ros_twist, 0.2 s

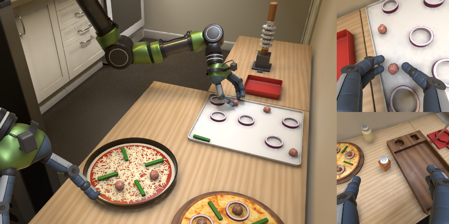R 472 -452 1027, 58 -35 -74, -42 -90 10, 126, tips 0 -75 146, 12 74 147, -12 74 147. L 672 298 834, 64 -8 -77, -39 -89 -23, 34, tips 0 26 145, 12 -25 146, -12 -25 147. Base. Camera 741 -688 1439, -26 78 -57, 95 32 0

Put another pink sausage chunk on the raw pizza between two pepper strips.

right_twist: {linear: {x: 0.000, y: 0.000, z: 0.000}, angular: {x: 0.00, y: 0.00, z: 0.00}}
right_gripper: {position: 0.126}
right_thumb: {thumb_x: 0.000, thumb_y: 0.000, thumb_z: 0.000}
right_index: {index_x: 0.000, index_y: 0.000, index_z: 0.000}
right_middle: {middle_x: 0.000, middle_y: 0.000, middle_z: 0.000}
left_twist: {linear: {x: 0.000, y: 0.001, z: -0.023}, angular: {x: 0.00, y: 0.00, z: 0.00}}
left_gripper: {position: 0.028}
left_thumb: {thumb_x: 0.000, thumb_y: -0.018, thumb_z: -0.004}
left_index: {index_x: 0.000, index_y: 0.019, index_z: -0.001}
left_middle: {middle_x: 0.000, middle_y: 0.026, middle_z: 0.000}
cmd_vel: {linear: {x: 0.000, y: 0.000}, angular: {z: 0.00}}
